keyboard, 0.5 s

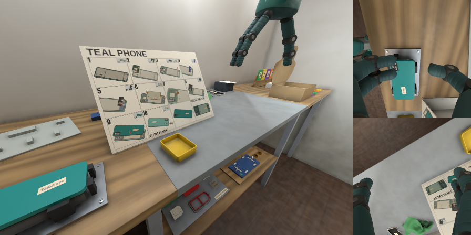R 227 -5 344, 0 100 0, -99 0 -13, 126, tips 0 -75 146, 12 74 147, -12 74 147. L -352 99 69, 0 100 1, -50 -1 87, 45, tips 0 32 130, 12 -31 131, -12 -30 130. Base. Camera 227, 0 43 90, 100 0 0

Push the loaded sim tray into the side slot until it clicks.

esc
